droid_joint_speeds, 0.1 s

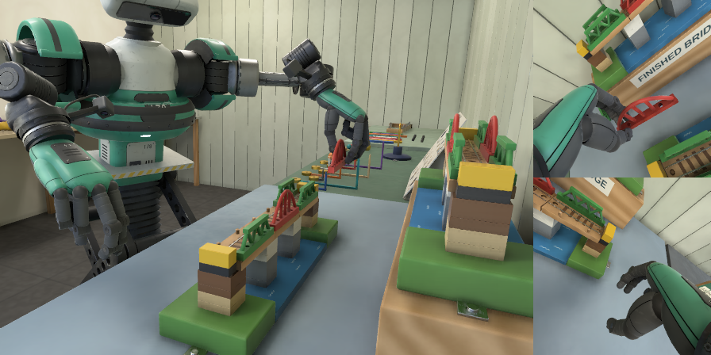R joints 80 87 -77 127 65 -54 36, 471 -287 123, 1 0 -100, 98 20 1, 50, tips 15 14 125, 24 80 125, 6 79 125, -10 40 66, -22 39 60. L joints 94 56 -79 119 54 -92 80, 523 198 192, 1 0 -100, -93 -36 -1, 8, tips 15 -35 124, 23 -57 126, 6 -57 125, -10 -42 56, -22 -41 51. Torso joints 216. Base. Camera 972 -464 331, -69 68 -23, 70 72 2

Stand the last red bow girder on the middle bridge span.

[0.00, 0.01, 0.00, 0.01, 0.00, 0.00, 0.00, 0.48, 0.000, 0.000, 0.000, 0.000, 0.000, 0.000, 0.000, 0.000, 0.000, 0.000, 0.000, 0.000, 0.000, 0.000, 0.000, 0.00, -0.65, 0.01, -0.02, -0.06, -0.43, 0.46, 1.00, 0.000, 0.000, 0.000, 0.000, 0.000, 0.000, 0.000, 0.000, 0.000, 0.000, 0.000, 0.000, 0.000, 0.000, 0.000, 0.000, 0.000, 0.000, 0.00]
